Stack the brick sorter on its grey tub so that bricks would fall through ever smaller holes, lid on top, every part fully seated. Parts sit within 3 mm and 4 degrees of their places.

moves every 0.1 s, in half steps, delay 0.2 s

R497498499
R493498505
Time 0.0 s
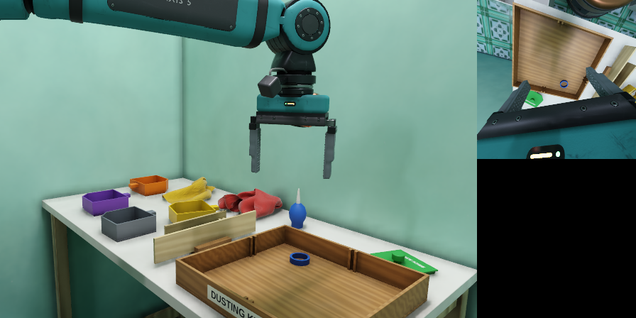C510 R524536415500600500406500533110

R486498515500502500500
R471496540500504500500
R453496567500506500500
R432496596500508500500
R416496620500510500460
R406498636502510499460
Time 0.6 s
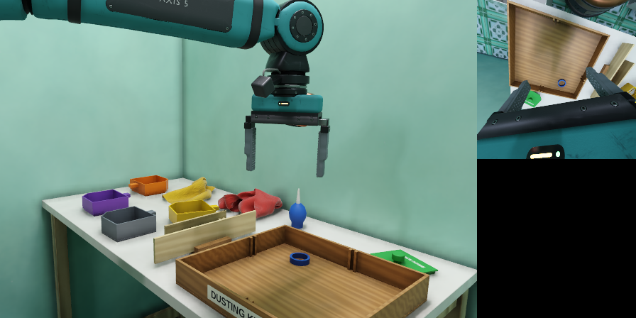C510 R520536422500600500406500535110

R402498644502512499460
R400498647502512499468
R398496648502512499500
R398496649501512502500
R397496649501512502500
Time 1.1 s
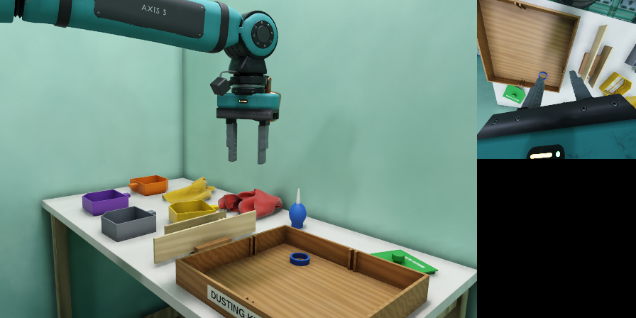C510 R502536448501600499409501542046

R397500650501514502500
R397504651503514501500
R396512650503512501500
R398520650503512501500
R398532651502512499500
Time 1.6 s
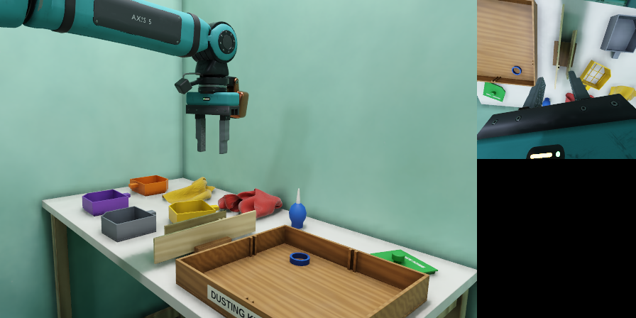C510 R483536476500600499413501549046

R399544651502512499500
R397552650501512502500
R399556650501512502500
R398558651501514502500
R400558651503514501500
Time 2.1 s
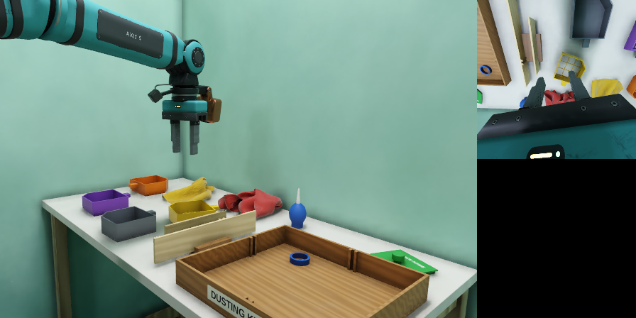C510 R464544505501600499417501556046

R398560651503514500500
R400558651503512500500
R399560651501512502500
R400558651501512502500
R398560650501512502500
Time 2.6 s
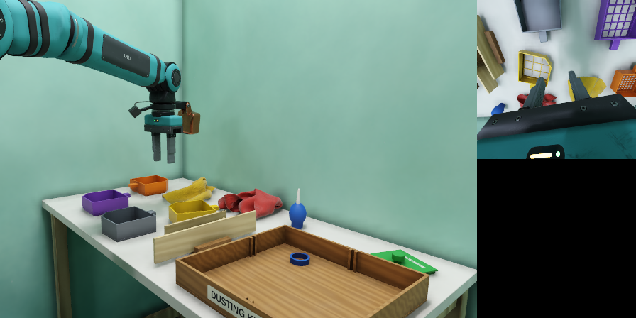C510 R446555534501600500422501563046

R399558651500512500500
R399558649500512500500
R400558649503512500500
R404560644503512500500
R411560633503512500500
